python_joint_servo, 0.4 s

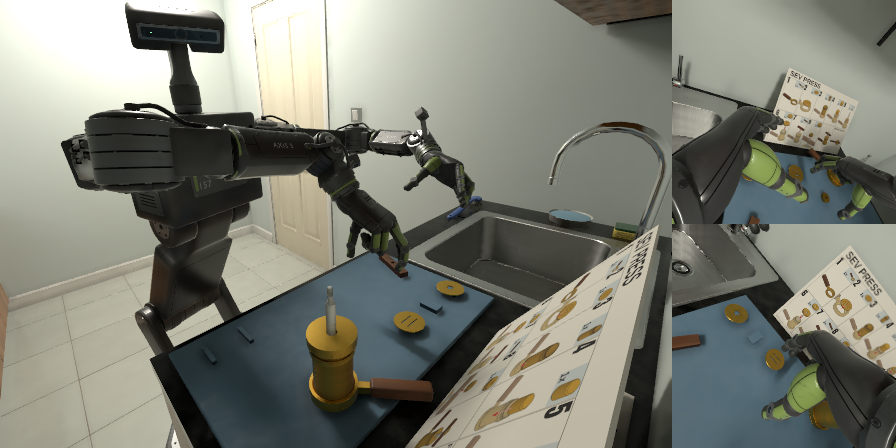R joints 99 18 -100 99 61 -76 84, 520 7 132, -1 -1 -100, 100 6 -1, 88, tips 15 -5 124, 24 98 125, 6 98 125, -10 40 66, -21 39 59. L joints 79 58 -77 87 -49 34 -157, 582 170 235, -7 -90 -43, -100 7 0, 96, tips 15 12 123, 21 -106 124, 4 -106 125, -13 -107 122, -28 -104 102. Torso joints 474. Base. Camera 743 -488 420, -49 79 -37, 85 52 -3
right.servo_j([1.734, 0.309, -1.744, 1.731, 1.061, -1.320, 1.466])
right.gripper.move(0.088)
right.move_thumb(0.015, -0.005, 0.124)
right.move_index(0.024, 0.098, 0.125)
right.move_middle(0.006, 0.098, 0.125)
right.move_ring(-0.010, 0.040, 0.066)
right.move_little(-0.021, 0.039, 0.059)
left.servo_j([1.380, 1.018, -1.346, 1.524, -0.853, 0.602, -2.743])
left.gripper.move(0.096)
left.move_thumb(0.015, 0.012, 0.123)
left.move_index(0.021, -0.106, 0.124)
left.move_middle(0.004, -0.106, 0.125)
left.move_ring(-0.013, -0.107, 0.122)
left.move_little(-0.028, -0.104, 0.102)
torso.move(0.474)
base.move(0.000, 0.000, 0.000)

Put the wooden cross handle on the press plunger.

right.servo_j([1.651, 0.148, -1.769, 1.585, 1.059, -1.047, 1.139])
left.servo_j([1.380, 1.017, -1.346, 1.525, -0.853, 0.601, -2.742])
